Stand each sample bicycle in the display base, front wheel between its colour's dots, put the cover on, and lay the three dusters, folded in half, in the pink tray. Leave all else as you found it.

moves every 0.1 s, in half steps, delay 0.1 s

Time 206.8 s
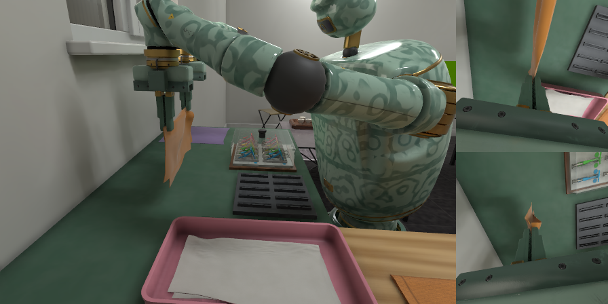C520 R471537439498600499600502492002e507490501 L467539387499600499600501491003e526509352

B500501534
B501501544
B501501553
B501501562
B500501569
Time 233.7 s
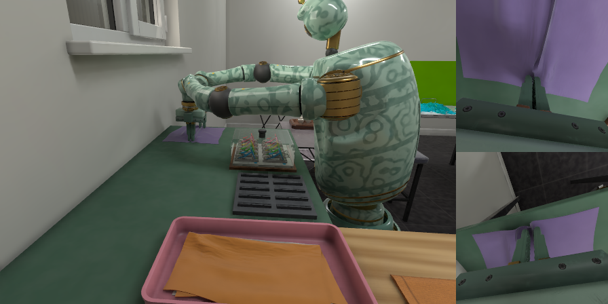C520 R469584564499600499599501487009e540520571 L461586512499600500599501487003e497534450

L502502499
R501496502 L502500499
L502498499
R501494502 L502496499
R502492499 L502494499
R502492499 L501492497
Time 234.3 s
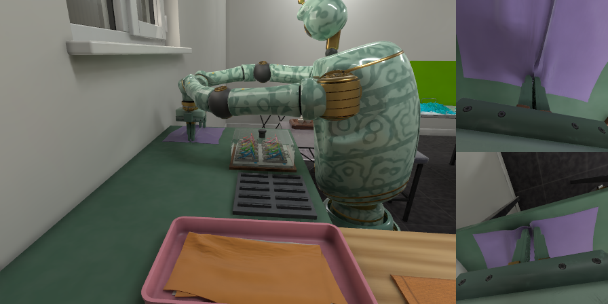C520 R468584564499600499599501487009e540519571 L461586512499600500599501487003e497534450

R500490500 L502488499
R500488500 L502486499
R502484499 L502484499
R502482499 L501482497
R502478499 L501480497
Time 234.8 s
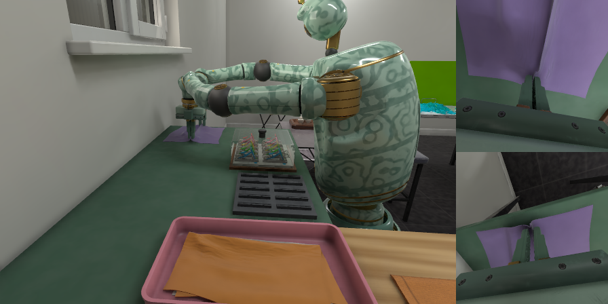C520 R469580564499600499599501487009e541517571 L461583512499600500599501487003e497532450

R502478499 L502478499
R501486502
R501494502
hold
hold
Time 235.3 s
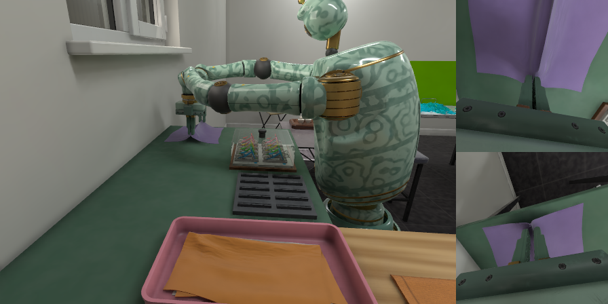C520 R469577564499600499599501487009e541516571 L461579512499600500599501487003e496530450

hold
hold
hold
R503500501
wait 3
R502488499 L502488499
R502476499 L502476499
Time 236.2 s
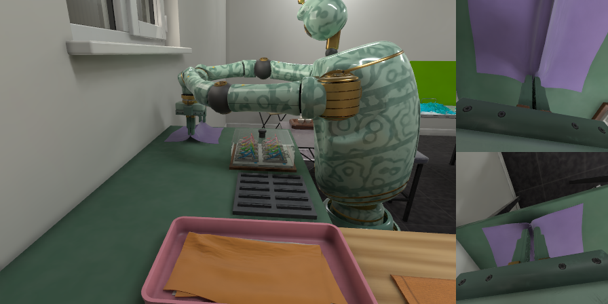C520 R469577564499600499599500487009e541515571 L461579512499600500599501487003e496530450

R502466499 L502466499
R501460497 L501460502
R499458498 L500458500
R501458497 L502458499
R502458499 L502458499
